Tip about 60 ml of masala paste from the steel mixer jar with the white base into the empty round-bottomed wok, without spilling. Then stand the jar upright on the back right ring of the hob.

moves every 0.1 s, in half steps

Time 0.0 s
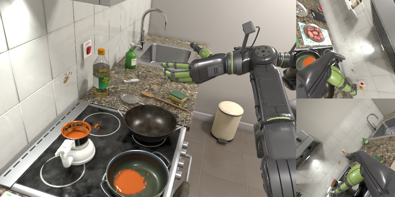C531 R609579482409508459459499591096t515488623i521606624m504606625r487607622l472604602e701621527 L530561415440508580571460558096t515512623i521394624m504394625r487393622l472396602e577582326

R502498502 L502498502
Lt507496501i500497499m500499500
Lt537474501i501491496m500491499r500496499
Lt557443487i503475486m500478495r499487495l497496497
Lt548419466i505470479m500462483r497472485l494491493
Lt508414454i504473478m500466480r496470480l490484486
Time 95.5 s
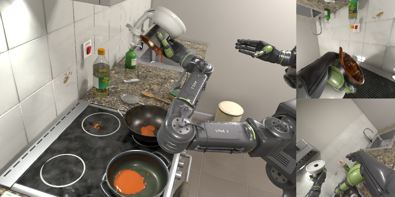C531 R611574490403505475475486596096t515488623i521606624m504606625r487607622l472604602e703618528 L513560471423436509518466408094t515507624i521392623m504406626r487406622l473394601e531602380

L503694536439500513500
L508834560398504531500e504562469
L516794546410508537500e501548494
L509556504483502508500e500510498
L497294466560494475500e502462500
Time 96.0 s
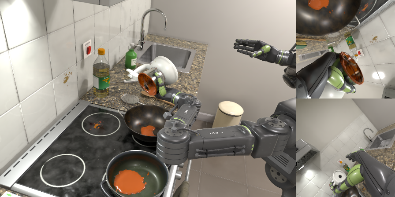C531 R609575491403506475475487596096t515488623i521606624m504606625r487607622l472604602e703618528 L514612481434439545525427437093t514507624i521392623m504405626r487406621l474393601e531612376

L494154444601494467500
L499192445597500474500
L502440489519502494500
L503694536439500513500e502540469
L508836558398502531500e503558467
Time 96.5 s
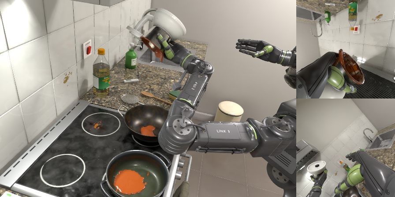C531 R611574491403505475475486596096t515488623i521606624m504606625r487607622l472604602e703618528 L514578475426437521520449416094t516507624i521392623m504406626r487407622l473395602e531607377

L518796545412508537500
L509554504483504506500
L495292464560494473500
L485152438599494457500e500434508
L489192437595502458500e498432529
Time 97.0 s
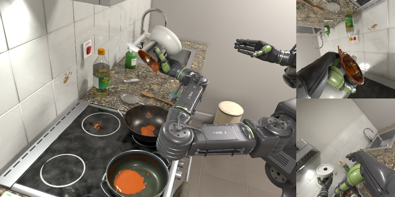C531 R611574491403506475475486596096t515488623i521606624m504606625r487607622l472604602e703618528 L512575474424438520518451415093t515507624i521392623m504405626r487406621l473394601e531606377

L493430475542506477500
L496688521482508500500
L502832551429508521500
L513796544421508531500e500548492
L511560506483502508500
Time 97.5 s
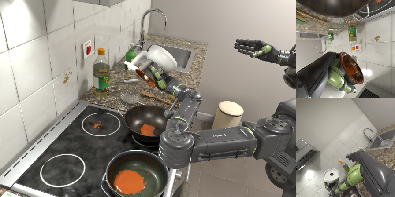C531 R610575491403506475475487596096t515488623i521606624m504606625r487607622l472604602e703618528 L512612478426442536514435425093t515507624i521392623m504406626r487406622l473395601e532613373

L500312469555494480500
L500296463557496478500
L504420481522500489500
R500500500 L500492498
hold
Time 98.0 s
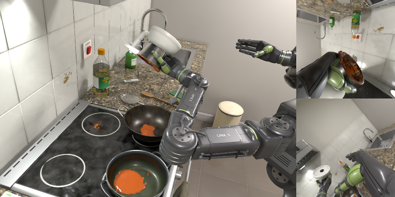C531 R611574490403505475475486596096t515488623i521606624m504606625r487607622l472604602e703618528 L512585472420443518511457410093t515507624i521392623m504406626r487406622l473395601e532609373

hold
hold
L507494496502500500500
R507496496 L505492497
hold
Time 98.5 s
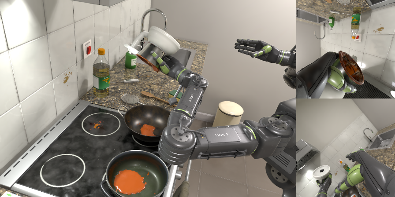C531 R610575491403506475475486596096t515488623i521606624m504606625r487607622l472604602e703618528 L511585472420443518511457410093t515507624i521392623m504406626r487406622l473395601e532609373

hold
hold
hold
hold
hold
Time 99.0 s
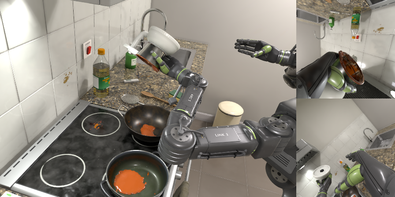C531 R610575491403506475475486596096t515488623i521606624m504606625r487607622l472604602e703618528 L511585472420443518511457410093t515507624i521392623m504406626r487406622l473395601e532609373

hold
hold
hold
hold
L490352473543500479500
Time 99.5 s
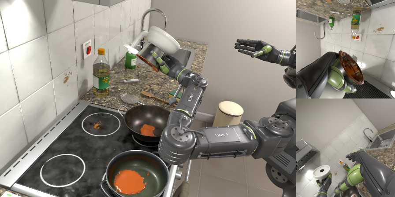C531 R610575491403506475475486596096t515488623i521606624m504606625r487607622l472604602e703618528 L511585472420443518511457410093t515507624i521392623m504406626r487406622l473395601e532609373

L482254453576502464500e494446542
L497426474544502476500e499482504
L510694518482502500500e504542462
Re500502500 L508832547433508520500e507568456
L509802543422514527500e506552478
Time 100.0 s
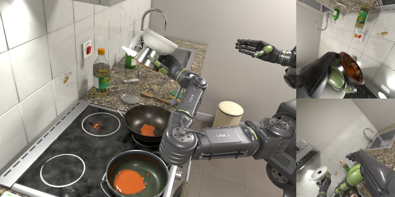C531 R611574491403506475475486596096t515488623i521606624m504606625r487607622l472604602e703618528 L509596472415450514505464407093t516507624i521392623m504406626r487407622l473395602e532611372

L505560505483504506500
L499288467561490479500
L494150452600496461500
L493196457593514458500e493440542
L492432479544518476500e505488483
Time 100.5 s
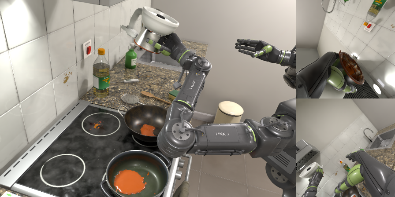C531 R611574491403505475475486596096t515488623i521606624m504606625r487607622l472604602e703618528 L507566467409459500502495400093t516507624i521392623m504406626r487406622l473395602e531604377

L492700512483514497500e516542429
L495846536432506516500
L507808533419502525500
L509554504483502506500
L501292475561502479500
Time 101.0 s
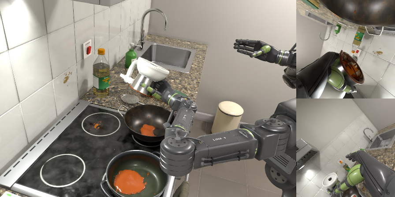C531 R609575491403506475475487596096t515488623i521606624m504606625r487607622l472604602e703618528 L506612472410460518494470405093t516507624i521392623m505406626r488406622l474395602e534614368

L498148460606504468500e493448526
L501194465596508470500
L502434489528502488500
L499700516451496508500
L501836533407496524500
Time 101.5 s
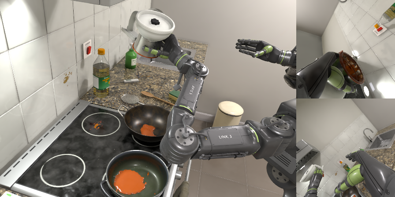C531 R611575491403505475475487596096t515488623i521606624m504606625r487607622l472604602e703618528 L505578467405470503493512401093t516507624i520392623m504406626r487407622l473395602e533609370

L508806529410500527500
L509554502483500506500
Re500498500 L503292477561500481500e498468502
L501150465605504474500e490446531
L504194471597510478500
